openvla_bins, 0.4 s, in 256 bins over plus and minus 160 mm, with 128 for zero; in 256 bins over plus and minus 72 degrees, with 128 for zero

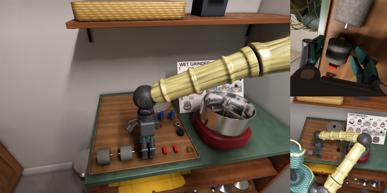R 7 211 600, 3 90 43, -15 -42 89, 76. Base. Head 8 34. Camera 566, 0 -83 -56

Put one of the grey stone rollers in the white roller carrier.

128 132 131 128 128 128 174 128 128 128 128 128
